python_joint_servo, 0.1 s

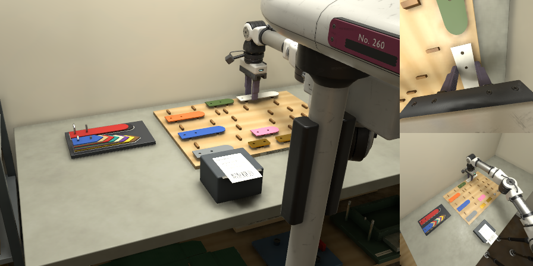R joints 33 92 -93 34 93 -90 -89, 919 -199 35, -1 0 -100, 100 -1 -1, 39. Torso joints 615. Base. Camera -343 541 620, 82 -35 -45, -39 -92 1
arm.servo_j([0.582, 1.607, -1.623, 0.595, 1.632, -1.577, -1.548])
arm.gripper.move(0.039)
torso.move(0.615)
base.move(0.000, 0.000, 0.000)

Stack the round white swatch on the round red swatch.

arm.servo_j([0.576, 1.640, -1.602, 0.584, 1.632, -1.616, -1.554])
arm.gripper.move(0.030)
